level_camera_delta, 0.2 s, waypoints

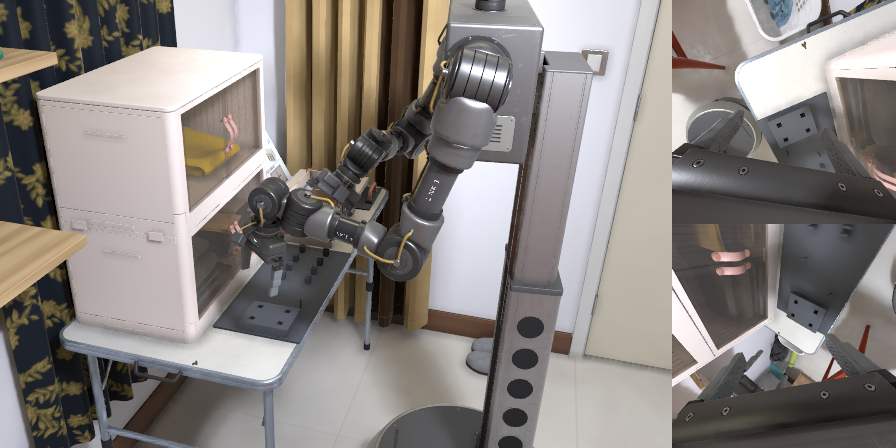R -46 740 1529, -61 74 -27, 75 66 12, 110. L -164 801 1348, -14 99 5, -62 -13 78, 107. Base. Camera 1006, 1 44 90, 100 -2 0

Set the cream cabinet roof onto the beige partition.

R523514502481539480500 L500500500 B500500500
